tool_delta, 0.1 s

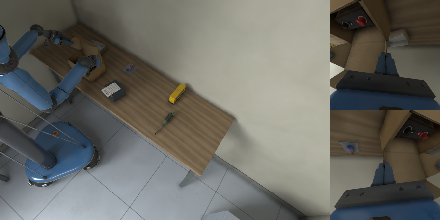R -370 1074 1017, 9 67 74, -99 0 11, 6. L -593 1073 1177, 67 66 32, -43 -1 90, 6. Base. Camera 1251, 9 86 51, 100 -10 0

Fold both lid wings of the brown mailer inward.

R499517504521499518494 L500483503479499482494 B500500500
